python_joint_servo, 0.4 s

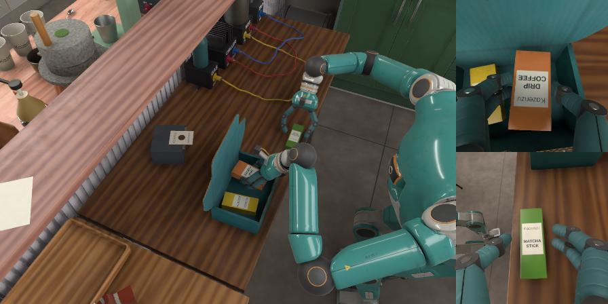R joints 56 66 -15 118 95 -78 58, 467 -161 843, 8 61 -79, 99 -13 0, 60, tips 0 -39 145, 12 38 146, -12 38 147. L joints 85 48 -41 116 -135 93 -35, 584 76 873, 59 -16 -79, -27 -96 0, 49, tips 0 33 145, 12 -33 146, -12 -33 146. Torso joints 362. Base. Camera 500 705 1808, 15 -59 -79, -97 -25 0
right.servo_j([0.970, 1.158, -0.261, 2.056, 1.663, -1.360, 1.019])
right.gripper.move(0.060)
right.move_thumb(0.000, -0.039, 0.145)
right.move_index(0.012, 0.038, 0.146)
right.move_middle(-0.012, 0.038, 0.147)
left.servo_j([1.478, 0.831, -0.722, 2.030, -2.357, 1.623, -0.609])
left.gripper.move(0.049)
left.move_thumb(0.000, 0.033, 0.145)
left.move_index(0.012, -0.033, 0.146)
left.move_middle(-0.012, -0.033, 0.146)
torso.move(0.362)
base.move(0.000, 0.000, 0.000)

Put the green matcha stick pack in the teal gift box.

right.servo_j([0.942, 1.143, -0.283, 2.048, 1.627, -1.338, 0.990])
right.gripper.move(0.045)
right.move_thumb(0.000, -0.031, 0.145)
right.move_index(0.012, 0.030, 0.146)
right.move_middle(-0.012, 0.030, 0.147)
left.servo_j([1.397, 0.818, -0.760, 2.021, -2.445, 1.552, -0.611])
left.gripper.move(0.035)
left.move_thumb(0.000, 0.020, 0.142)
left.move_index(0.012, -0.023, 0.145)
left.move_middle(-0.012, -0.024, 0.144)
torso.move(0.361)
